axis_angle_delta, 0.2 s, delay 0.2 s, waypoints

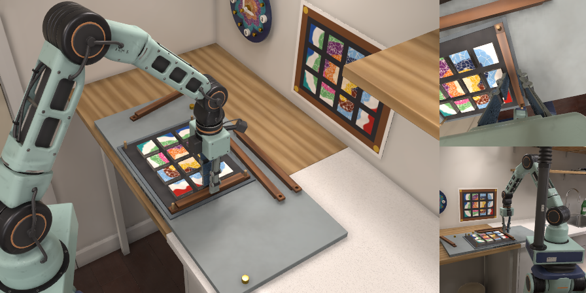R 431 254 68, 0 0 -100, 42 -91 0, 23. Base. Camera 324 -676 1000, 11 75 -65, 99 -14 0

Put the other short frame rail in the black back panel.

position: 0.0 0.0 2.7; rotation: 0.97 0.21 -0.08 0.2
